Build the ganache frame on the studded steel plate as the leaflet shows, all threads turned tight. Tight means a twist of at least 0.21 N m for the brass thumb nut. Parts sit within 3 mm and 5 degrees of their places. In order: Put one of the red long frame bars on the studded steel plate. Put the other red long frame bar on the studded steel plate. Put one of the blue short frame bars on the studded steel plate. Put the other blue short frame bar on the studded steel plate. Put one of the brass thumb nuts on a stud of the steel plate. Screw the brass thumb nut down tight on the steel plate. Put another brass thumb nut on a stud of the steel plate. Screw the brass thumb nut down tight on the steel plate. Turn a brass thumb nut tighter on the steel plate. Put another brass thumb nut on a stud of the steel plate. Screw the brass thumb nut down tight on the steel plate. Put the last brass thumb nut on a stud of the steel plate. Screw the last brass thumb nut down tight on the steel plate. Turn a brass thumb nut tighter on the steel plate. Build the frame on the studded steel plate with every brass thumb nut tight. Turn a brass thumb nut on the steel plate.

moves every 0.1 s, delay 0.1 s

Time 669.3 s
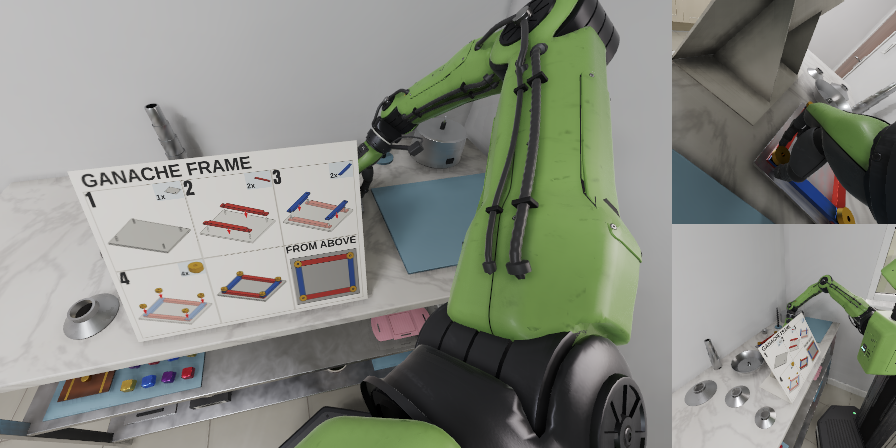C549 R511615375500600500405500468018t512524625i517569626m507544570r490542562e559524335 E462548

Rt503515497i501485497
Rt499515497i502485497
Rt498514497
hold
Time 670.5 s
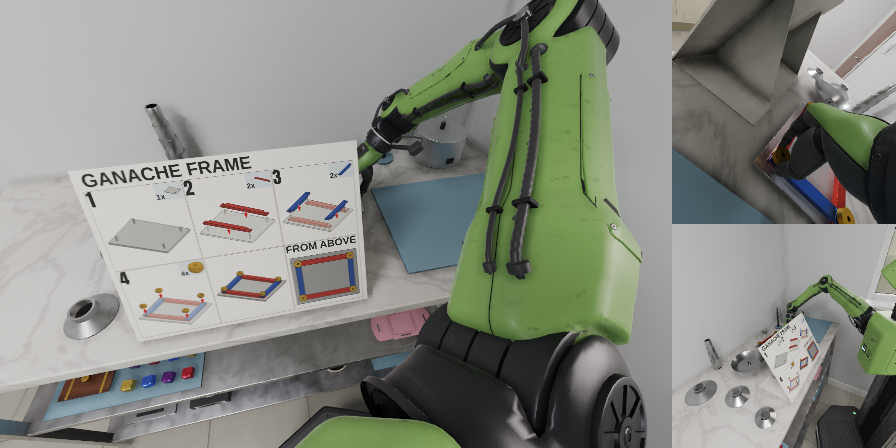C549 R511615375500600500405500468011t509528625i518564626m507544570r490542562e559524335 E462548

Rt501500499i501501499
Rt499496500i501505500
Rt500496500i500504500
Rt502497500i498503500
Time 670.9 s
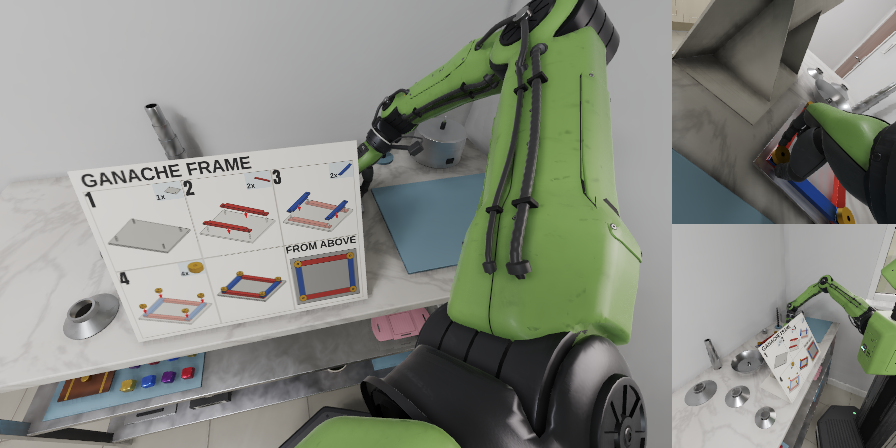C549 R511615375500600500405500468015t510526625i520567626m507544570r490542562e559524335 E462548

Rt504498500i497502500
Rt504499500i496501500
Rt499500500i501500500
Rt501500500i499500500m500499503r500499502
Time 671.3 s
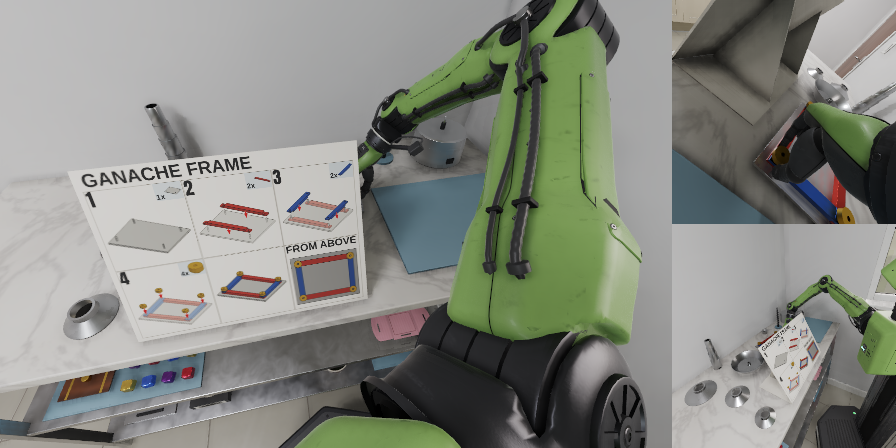C549 R511615375500600500405500468019t513523625i516570626m507544570r490542562e559524335 E462548

Rt502500500i499500500m500499504r500499504
Rr500499504
hold
R501498499500499500500
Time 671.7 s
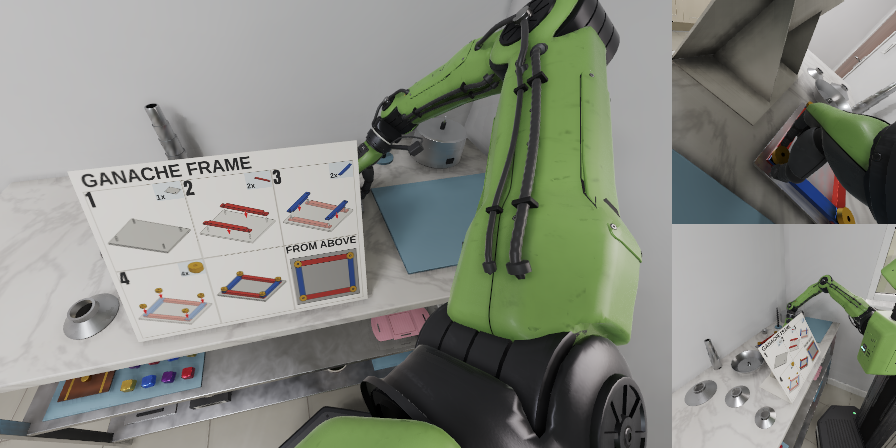C549 R511615375500600500405500468018t515523625i515570626m507543574r490541566e559524335 E462548

R501498499500498500500
R500498500
R500499500499499500500
hold
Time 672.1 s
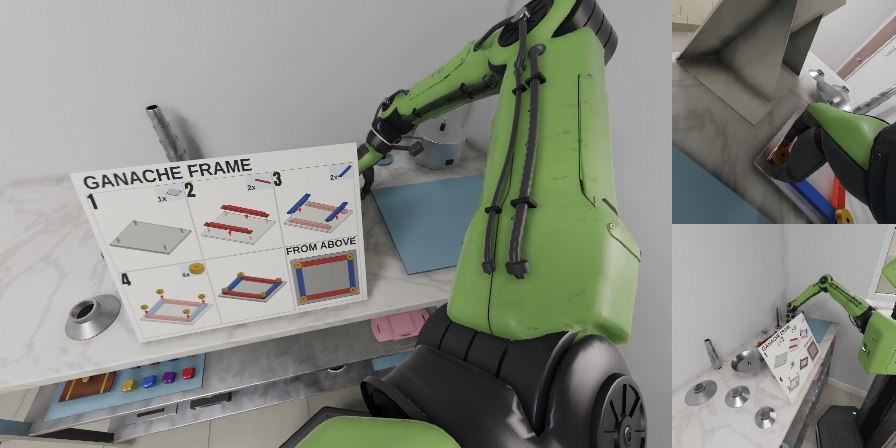C549 R511615375500600500406500467018t515523625i515570626m507543574r490540566e558524335 E462548

hold
hold
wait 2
Rt500507500i500495500
hold
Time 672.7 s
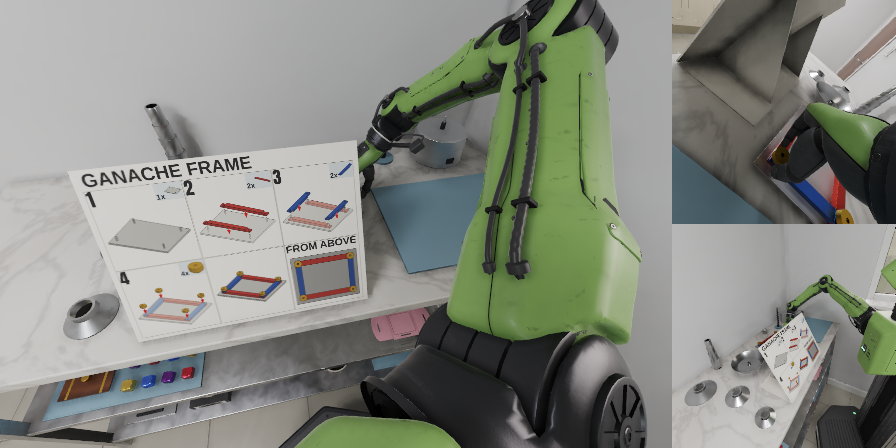C549 R511614375500600500406500466018t515523625i515570626m507543574r490540566e558524335 E462548

Rt500507500i500495500
Rt500503499i500497499
Rt501508498i501493498m500500499r500500499
Rt501512496i502488496m500500497r500500497
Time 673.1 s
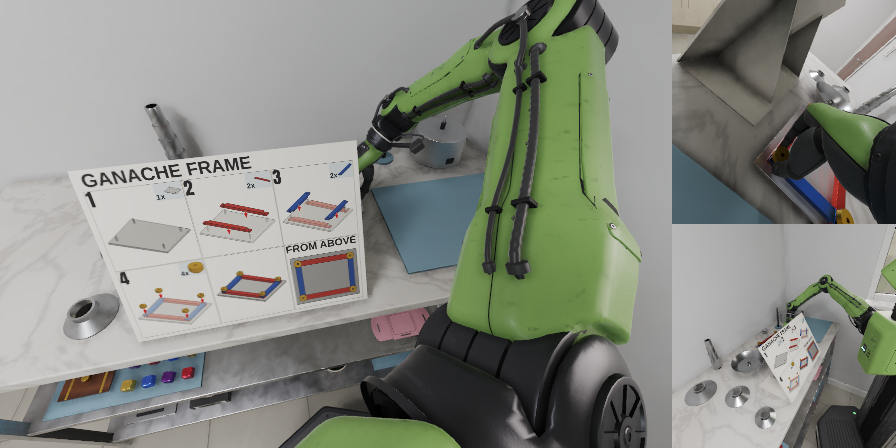C549 R511614375500600500406500466013t515527625i515567626m507543574r490540566e558524335 E462548

Rt501514496i502486496
Rt501514496m500500497r500500497
Rm500500497r500500497
Rm500500497
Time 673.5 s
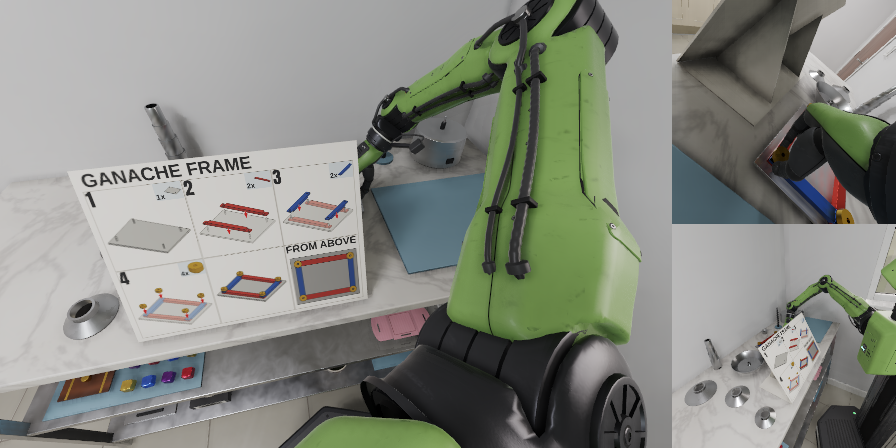C549 R511614375500600500406500466011t515528625i516566625m507543571r490541563e558524335 E462548

Rm500500497r500500497
hold
R499499500m500500497r500501497
R499498500500499500500
R500498500500498500500m500500497r500501497
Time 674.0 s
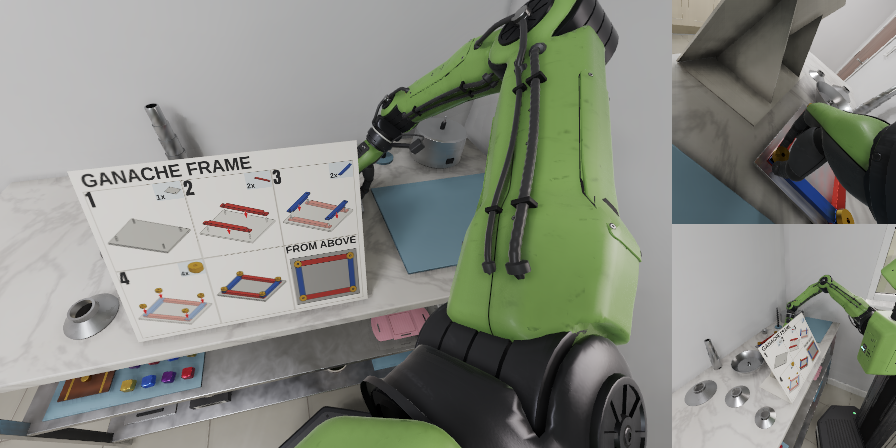C549 R511614375500600500406500466011t515528625i516566625m507543567r490541559e558524335 E462548

R500498500
R499498500500499500500
R499498500m500501498r500501499
R500499500500499500500
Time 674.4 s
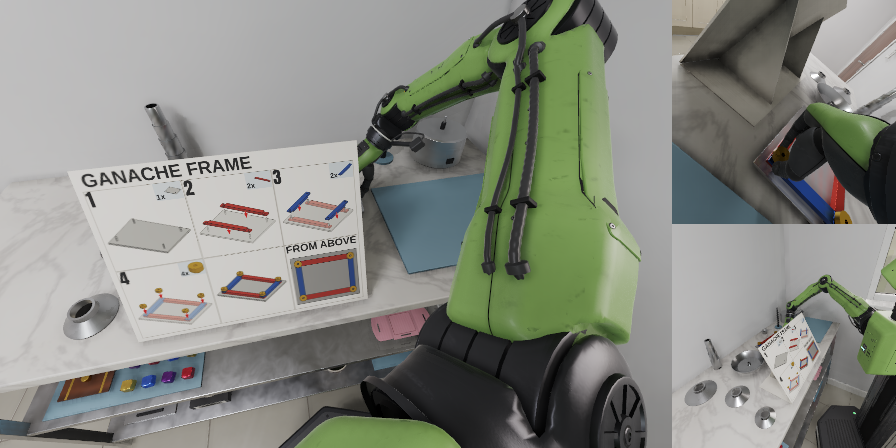C549 R511614375500600500407500464011t515528625i516566625m507543564r490542556e558523335 E462548

hold
hold
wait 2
R500501500500501500500
R500502500
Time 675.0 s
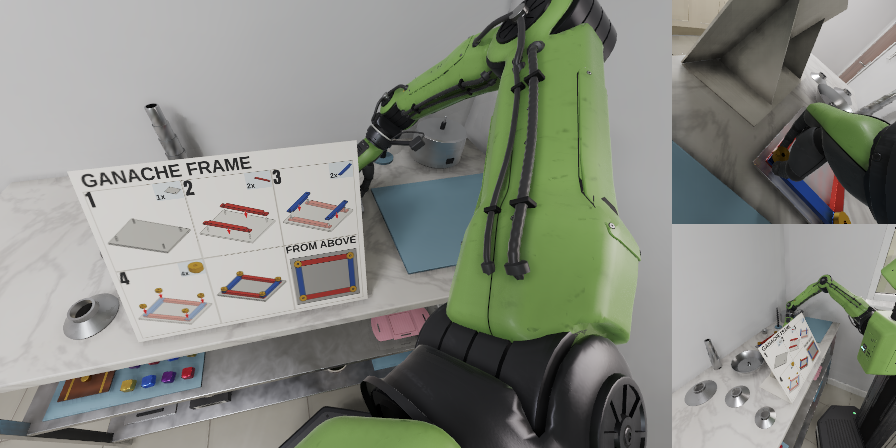C549 R511613375500600500407500463012t515528625i516566625m507544563r490543556e558523335 E462548

R500502500500501500500
R499501500500501500500
R499501500500501500500
R500501500500501500500
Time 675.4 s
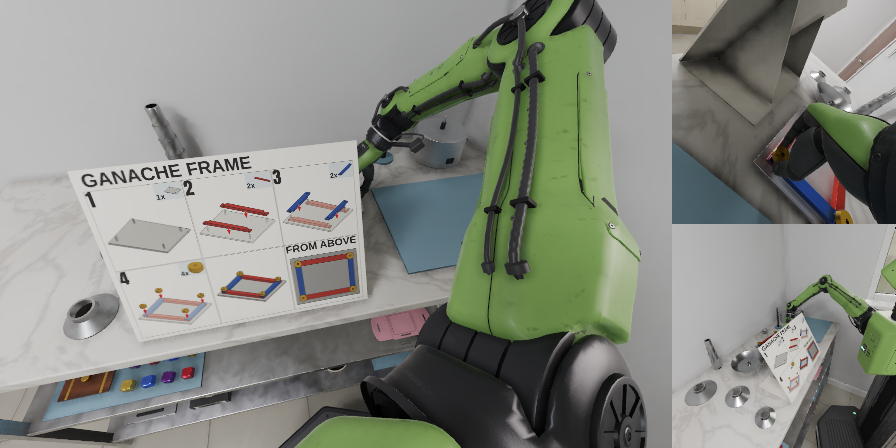C549 R511614375500600500406500465012t515528625i516566625m507544563r490543556e558524335 E462548

Rt501510497i500491498m500501500
Rt501506499i500494499m500500501r500500501
Rm500500502r500500502
hold
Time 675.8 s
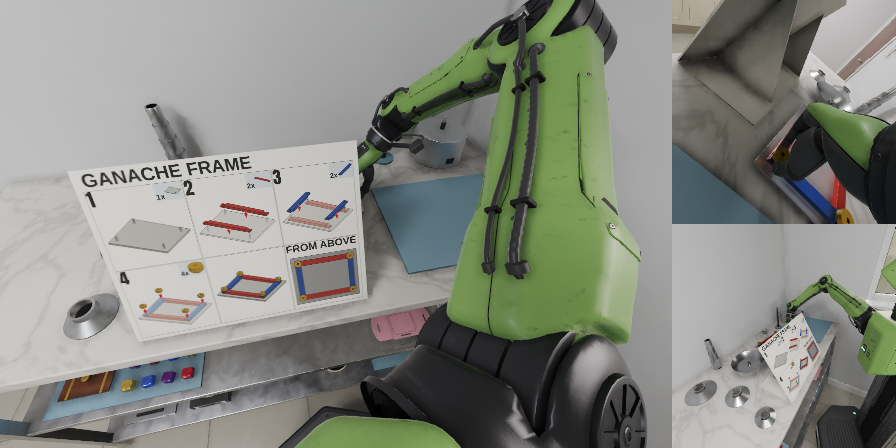C549 R511615375500600500406500466012t515528624i515566625m507545563r490543556e558524335 E462548

Rm500500502
Rt501513497i502487497m500500501
Rt501505499i501496499r500500501
Rt500495500i500505500m500500502r500499502
Rt498495500i502505500
Rt491497500i507503500m500500503r500499502
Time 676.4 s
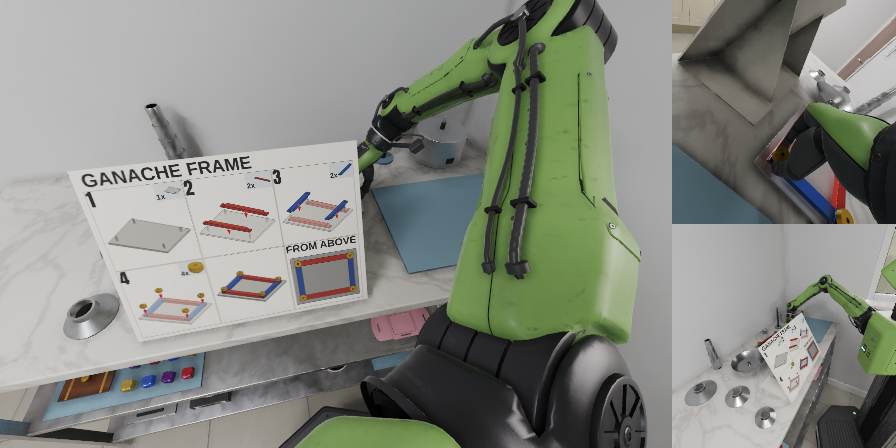C549 R511614375500600500406500466013t516527625i515567625m507544565r490542558e558524335 E462548

Rt486502500i513497500r500500502
Rt484507500i515493500m500500502r500500502
Rt490509500i510492500m500500502r500500502
Rt499510500i502491499
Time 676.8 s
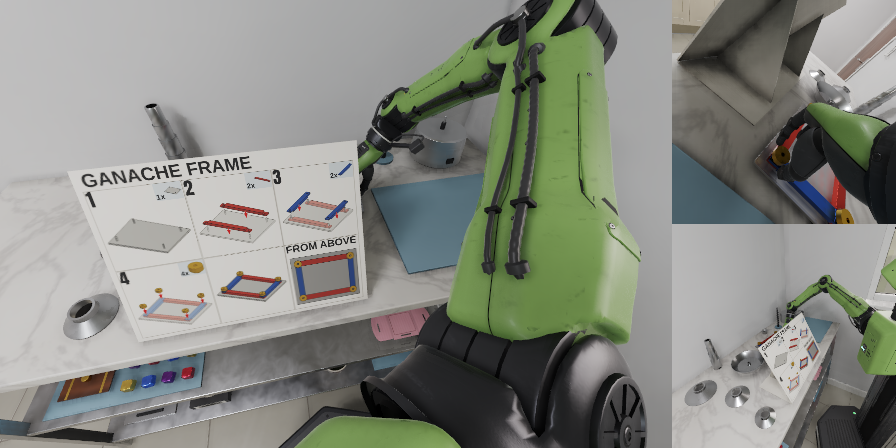C549 R511615375500600500406500466015t502526625i528567626m507544568r490542561e558524335 E462548

Rt508513499i495488497r500500501
Rt511513499i493487497m500500501
Rt510507500i494492498r500500501
Rt510506499
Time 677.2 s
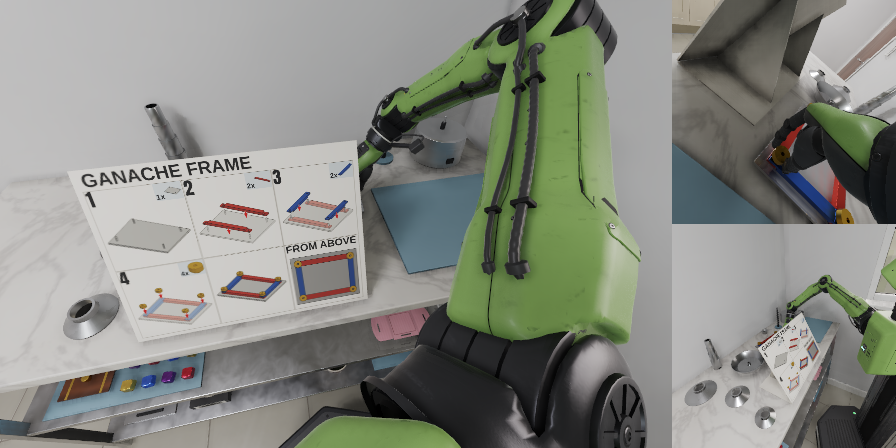C549 R511615375500600500406500466001t501535625i530559625m507544570r490542562e558524335 E462548

Rt511506499i494492497
Rt511508498i494492496
Rt511509497i493492496
Rt511510497i493491496
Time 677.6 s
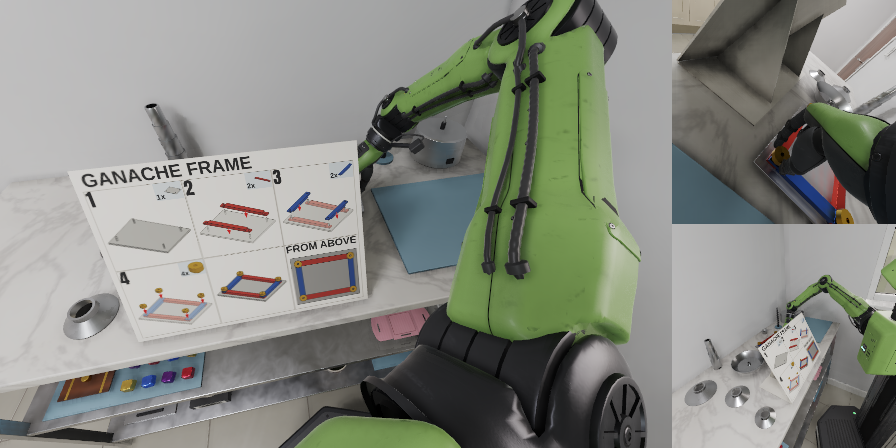C549 R511614375500600500406500466007t505531625i526562626m507544570r490542563e558524335 E462548

Rt511511496i494490496m500500501
Rt510512496i496489496
Rt508513496i497489497
Rt502499500i497502500
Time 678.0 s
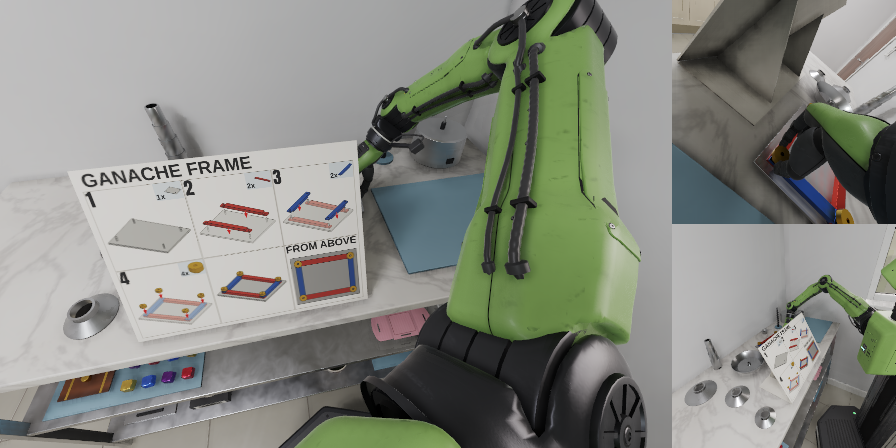C549 R511615375500600500406500466012t513528625i517565625m507544571r490542563e558524335 E462548

Rt500495500i499505500
Rt499495500i501505500
Rt494497500i505503500
R499500500t488501500i511499500r500500501
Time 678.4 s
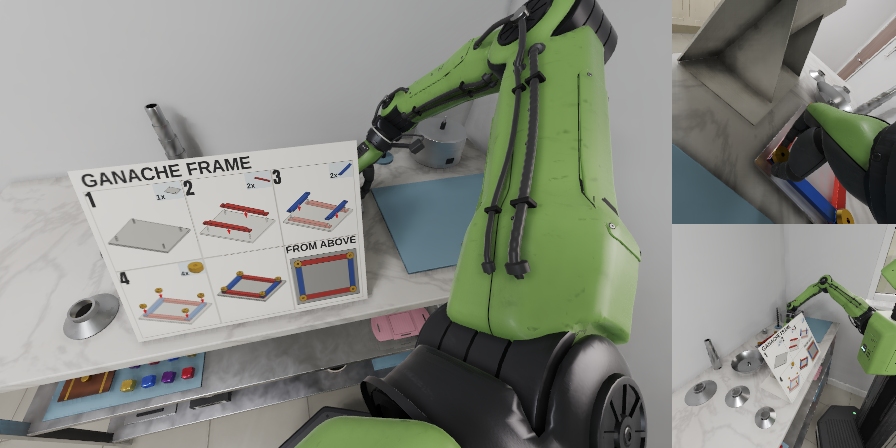C549 R511615375500600500406500466017t515525625i515569625m507544571r490542563e558524335 E462548

Rt484506500i515494500
Rt486508500i513493500
Rt495510499i505491499
Rt505512499i497489498
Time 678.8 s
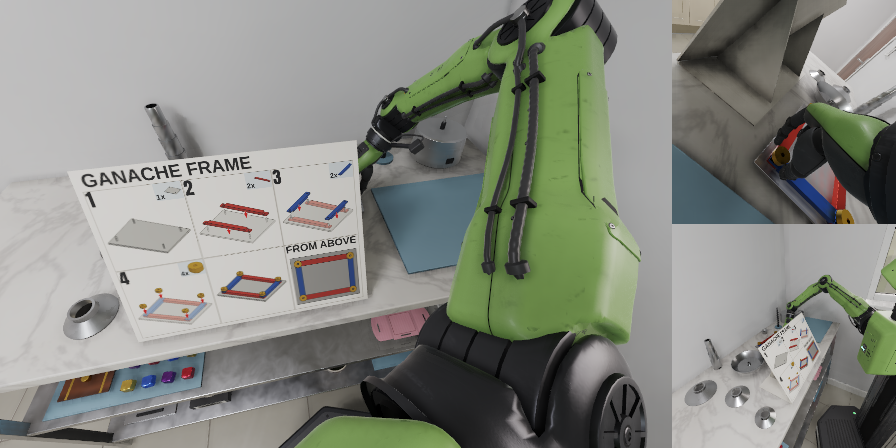C549 R511615375500600500406500466013t499527625i530566626m507544571r490542564e558524335 E462548

Rt511514499i493487497
Rt512508500i494491498
hold
Rt511507499i494493497
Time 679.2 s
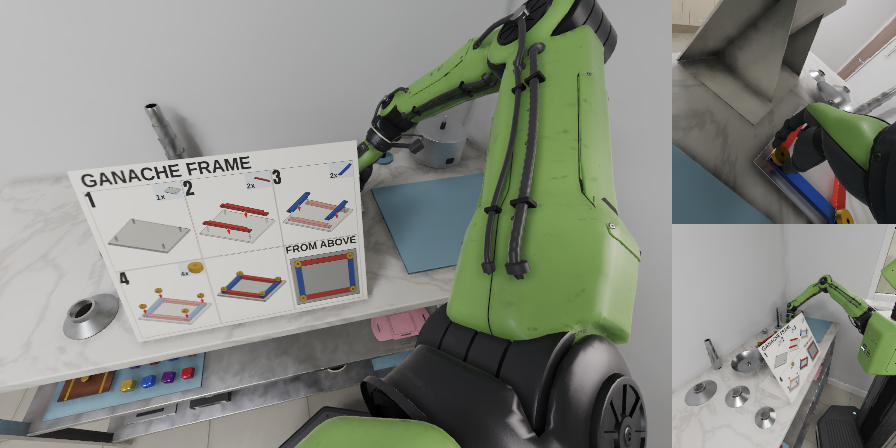C549 R511615375500600500406500466002t501535625i529559625m507544571r490542564e558524335 E462548

Rt511508498
Rt512508497i493492496
Rt512509497i493492496
Rt513510497
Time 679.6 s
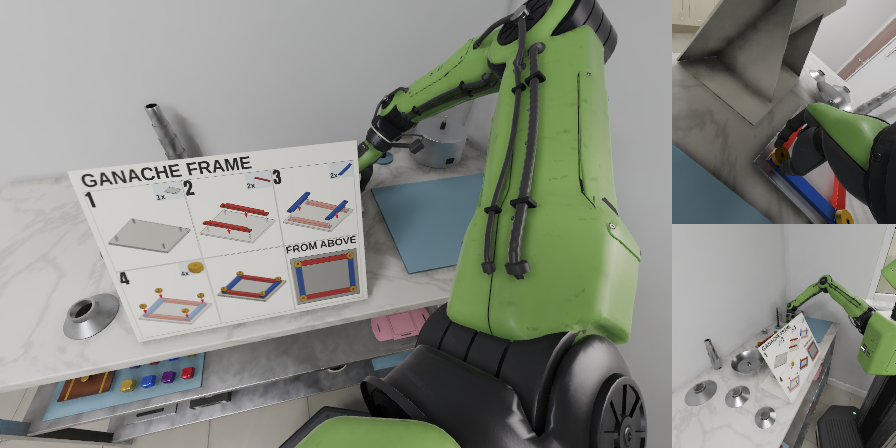C549 R511615375500600500406500466007t504531625i525562625m507544571r490542564e558524335 E462548

Rt512512497i495490497
Ri496489497
Rt505499500i496502500
Rt503497500i498504500
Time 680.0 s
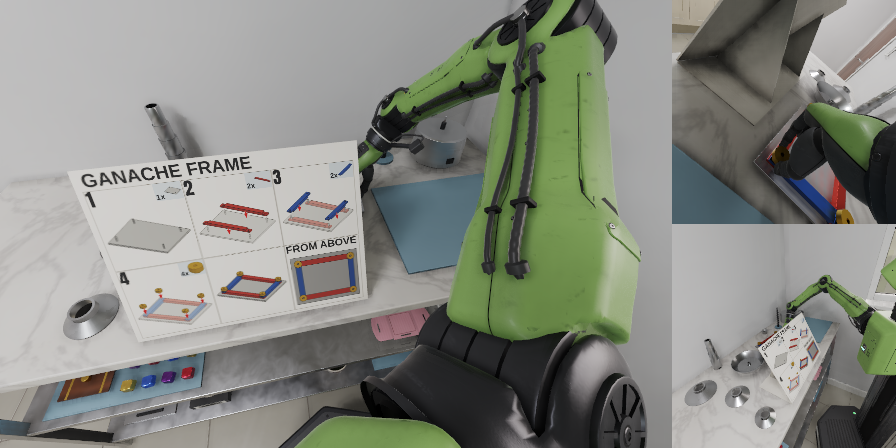C549 R511615375500600500406500466011t513528625i517565625m507544571r490542564e558524335 E462548

Rt502495499i500506500
Rt497497499i503504500
Rt490499500i509501500
R500500500t485504500i514496500
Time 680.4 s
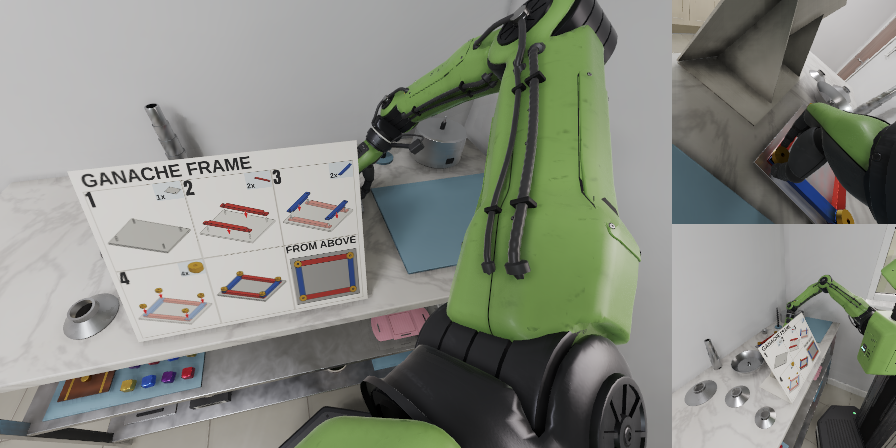C549 R511615375500600500406500466018t515524625i515570625m507544571r490542564e558524335 E462548

Rt485508500i515493500
Rt492509500i509492500
Rt501511500i500490499
Rt508513499i493487497
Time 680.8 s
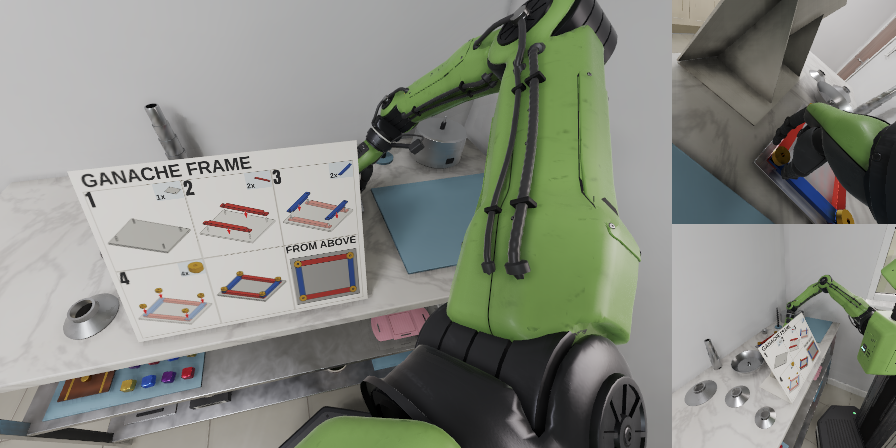C549 R511615375500600500406500466010t498529625i532564626m507544571r490542564e558524335 E462548

Rt510513499i492487497
Rt511507500i495492498
Rt511507499i495493497
Rt512507499i495493497
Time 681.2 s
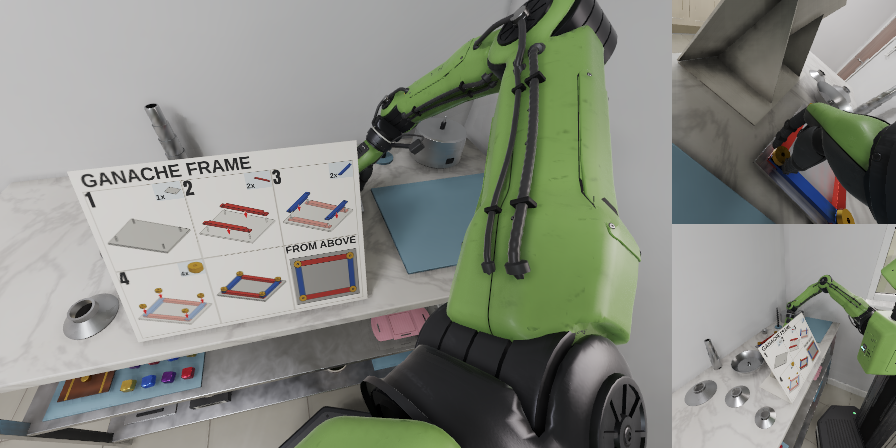C549 R511615375500600500406500466003t501534625i528559626m507544571r490542564e558524335 E462548

Rt512508498i494492496
Rt512509497i493492496
Rt512510497i493491496
Rt512511497i494490497
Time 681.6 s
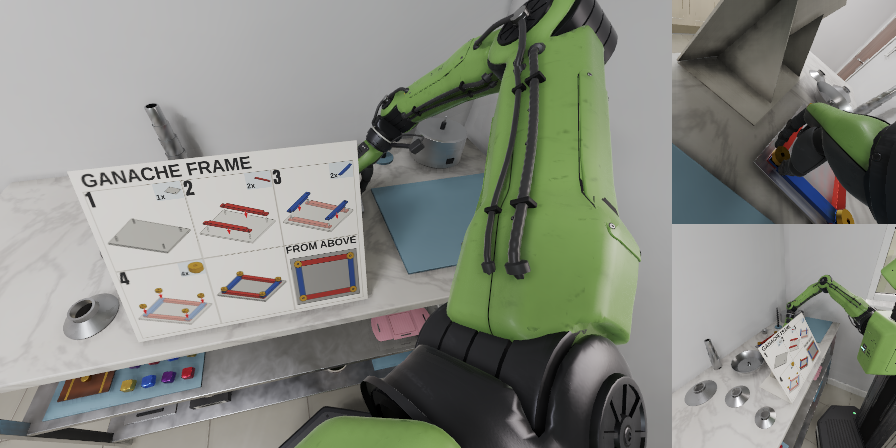C549 R511615375500600500406500466008t506530625i524563625m507544571r490542564e558524335 E462548

Rt511512496i496489497
Rt509513496i498489497
Rt503498500i498503500
Rt501495500i499506500
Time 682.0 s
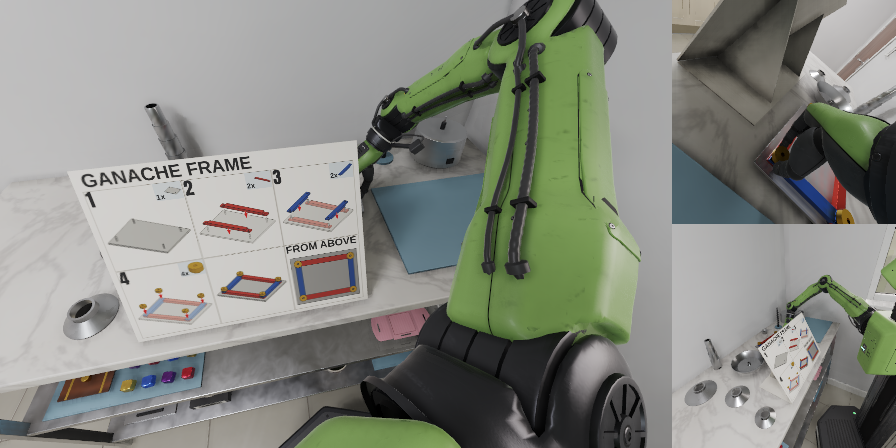C549 R511615375500600500406500466012t514528625i516565626m507544571r490542564e558524335 E462548

Rt499495500i500506500
Rt494498500i506503500
Rt487502500i512498500
Rt484507500i515493500
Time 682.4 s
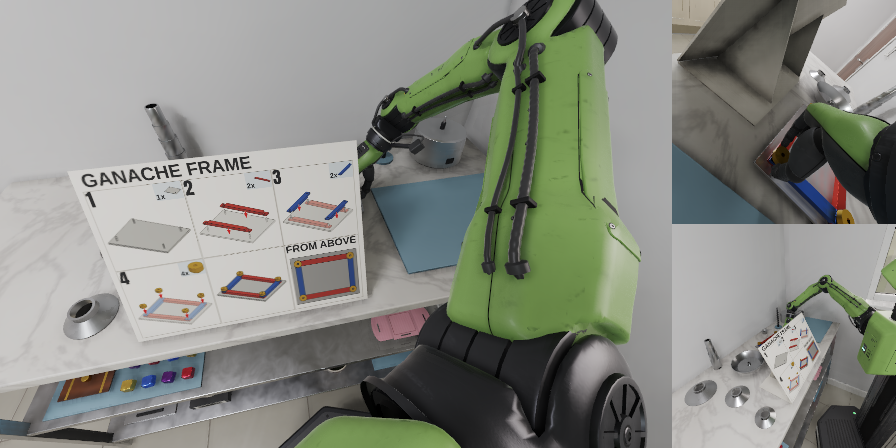C549 R511615375500600500406500466019t513524625i517571626m507544571r490542564e558524335 E462548

Rt488509500i511492500
Rt497510499i503491499
Rt506512499i496489498
Rt510513499i493487497
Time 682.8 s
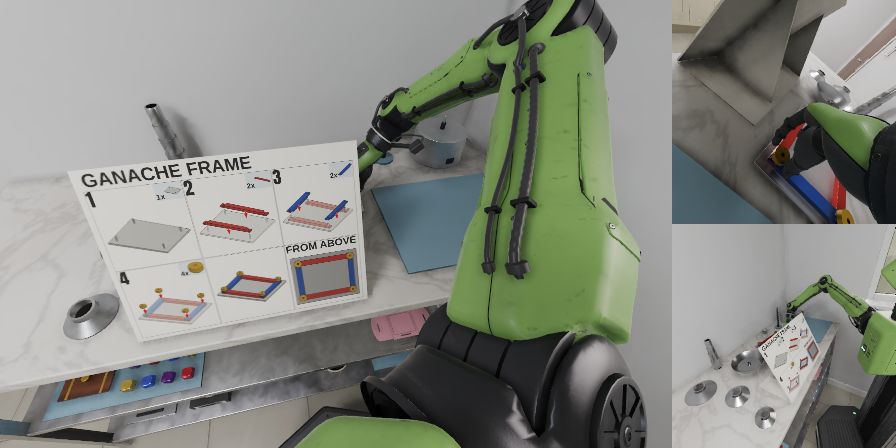C549 R511615375500600500406500466007t498531625i531563626m507544571r490542564e558524335 E462548

Rt512508500i495491498
Ri495492497
Rt512507499i495492497
Rt512508498i494492496
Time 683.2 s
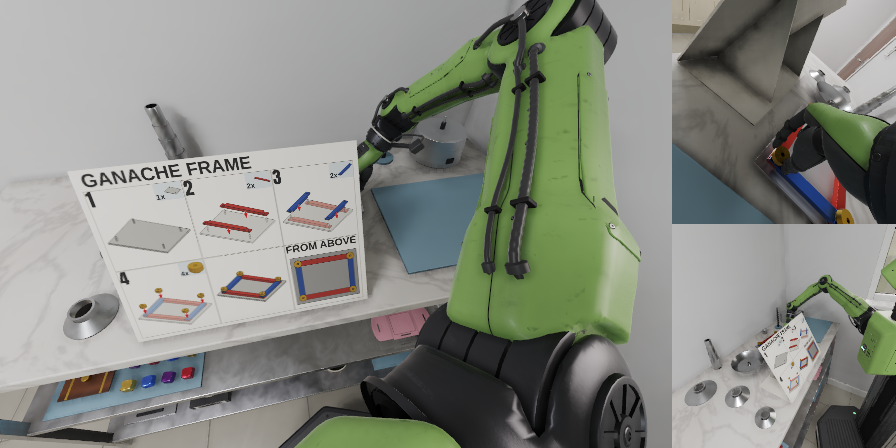C549 R511615375500600500406500466004t502533625i528560626m507544571r490542564e558524335 E462548

Rt512509497i493492496
Rt513509497i493492496
Rt512511497i493491497
Rt511512497
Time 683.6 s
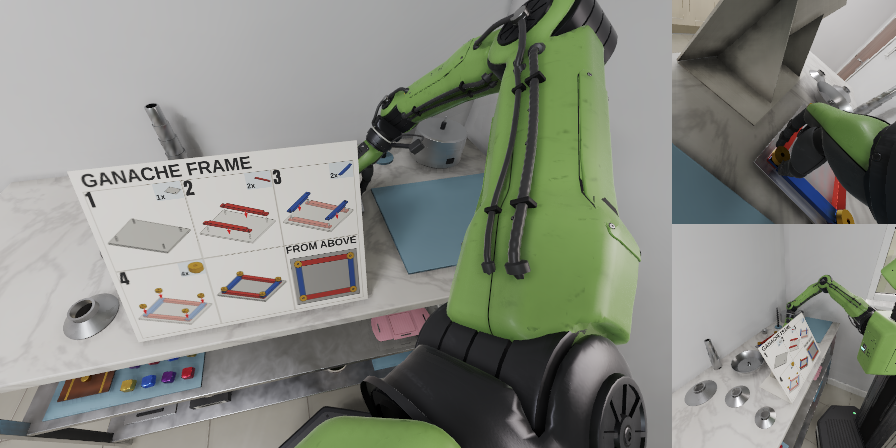C549 R511615375500600500406500466009t507530625i522564625m507544571r490542564e558524335 E462548

Rt510513496i497489497
Rt504499500i497502500
Rt502496500i498505500
Rt501495500i500505500
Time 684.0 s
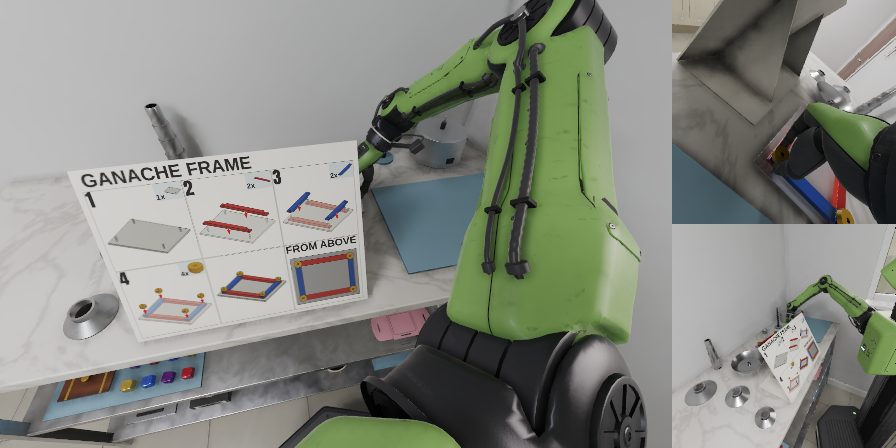C549 R511615375500600500406500466012t514528625i515566626m507544571r490542564e558524335 E462548

Rt497497500i504504500
Rt490500500i510500500
Rt485505500i515495500
Rt485508500i514492500
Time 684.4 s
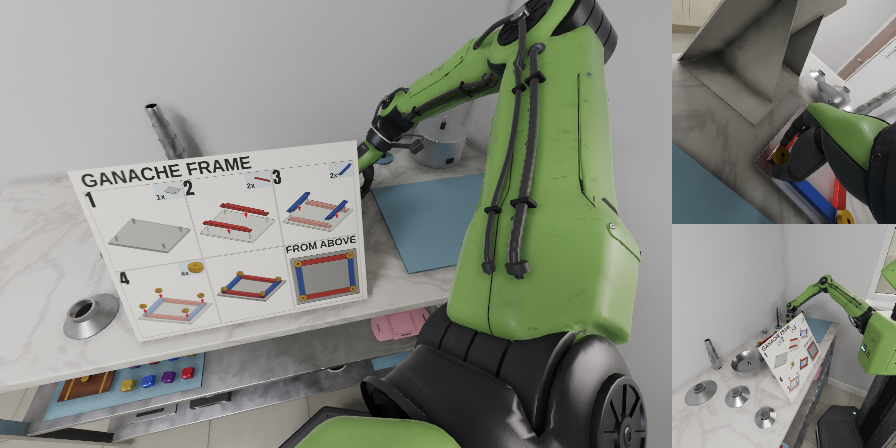C549 R511615375500600500406500466019t511524625i519571626m507544571r490542564e558524335 E462548

Rt493509499i507491499
Rt502511499i498490498
Rt509513499i493488497
Rt512509500
